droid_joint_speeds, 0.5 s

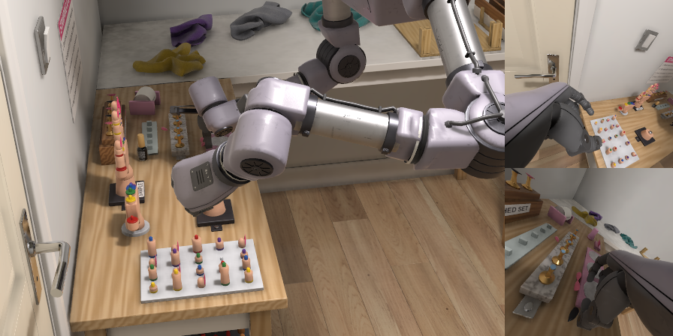R joints -13 2 90 -40 -93 114, 270 -416 22, -2 -15 -99, -33 -93 14, 17, tips 16 24 108, 23 69 110, 5 43 74, -11 40 66, -27 37 59. L joints 3 58 114 95 -67 23, 441 312 310, -29 -67 -69, -96 25 16, 24, tips 15 -20 125, 23 -73 125, 5 -43 74, -11 -40 66, -27 -38 59. Torso joints 616. Base. Camera 675 1431 949, -24 -85 -47, -96 29 -5

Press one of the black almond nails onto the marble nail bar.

[-0.37, 0.02, 0.37, 0.13, 0.44, -0.53, 0.88, 0.000, 0.006, 0.000, 0.000, -0.006, -0.001, 0.000, 0.000, 0.000, 0.000, 0.000, 0.000, 0.000, 0.000, 0.000, 0.00, -0.01, 0.00, 0.00, 0.00, 0.00, 0.76, 0.000, 0.000, 0.000, 0.000, 0.000, 0.000, 0.000, 0.000, 0.000, 0.000, 0.000, 0.000, 0.000, 0.000, 0.000, 0.000, 0.000, 0.000, 0.000]
